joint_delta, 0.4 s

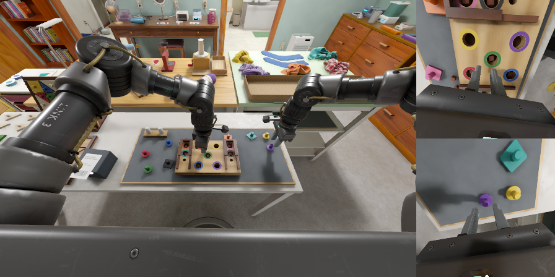R joints 101 38 -122 100 -64 4 60, 521 -317 78, 0 0 -100, 100 1 0, 32. L joints 98 1 -115 97 -65 5 85, 475 24 81, 0 0 -100, -98 17 0, 22. Torso joints 696. Base. Head 1 53. Camera 124 1 623, 60 1 -80, 2 -100 0

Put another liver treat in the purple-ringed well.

L527531456481539533280500 B500500500
